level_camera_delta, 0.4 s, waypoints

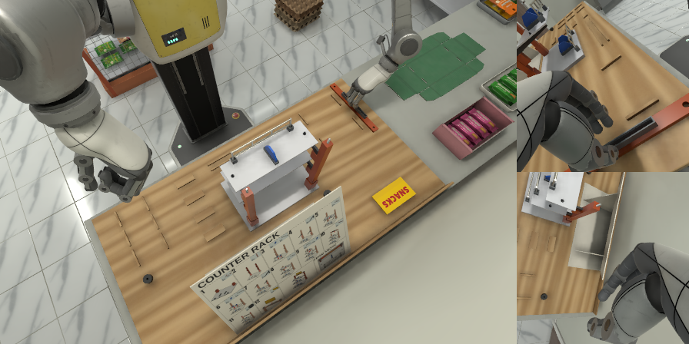R -240 395 140, -55 76 -35, 83 55 -10, 14, tips 15 30 134, 17 72 135, 7 47 81, -11 43 71. L 347 857 652, -1 100 -1, 84 1 55, 24, tips 15 -30 134, 25 -70 136, 6 -71 136, -11 -71 132. Base. Camera 1701, -2 92 38, 100 2 0

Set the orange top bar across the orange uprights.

R500500499500500500499t500500500i500499499m500500500r500500500 L500527499500500499500t500500500r500499500 B500500500
